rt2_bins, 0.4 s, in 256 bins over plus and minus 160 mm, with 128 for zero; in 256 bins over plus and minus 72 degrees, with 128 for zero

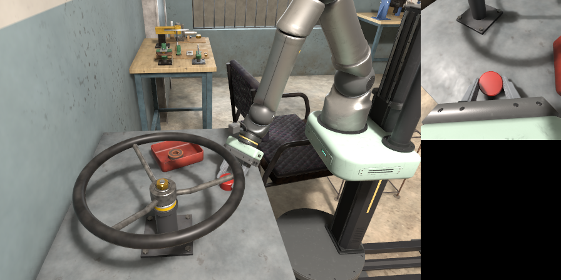R 462 191 21, 48 41 -77, 64 -77 0, 50. Base. Camera 566 852 589, -6 -84 -54, -100 8 0

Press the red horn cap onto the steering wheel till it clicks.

0 129 129 179 128 128 129 162 128 128 128
